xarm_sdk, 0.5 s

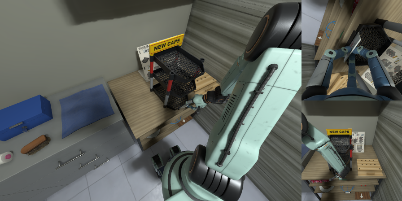R 301 -221 69, 43 26 -87, 87 16 48, 1, tips 0 -10 147, 6 5 146, -6 4 146. Base. Camera 41 182 691, 53 -22 -82, -39 -92 0
arm.set_servo_cartesian([301.1, -220.8, 69.4, 151.2, -9.1, 105.1])
arm.set_gripper_position(7)
arm.move_thumb(0.0, -10.3, 146.9)
arm.move_index(6.4, 4.6, 145.9)
arm.move_middle(-5.9, 4.4, 146.2)
base.move(0.0, 0.0, 0.0)

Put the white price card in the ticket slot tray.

arm.set_servo_cartesian([323.1, -216.3, 72.0, 151.3, -9.1, 105.1])
arm.set_gripper_position(0)
arm.move_thumb(0.0, -2.6, 143.1)
arm.move_index(-0.1, -0.3, 142.2)
arm.move_middle(0.1, -0.5, 142.2)
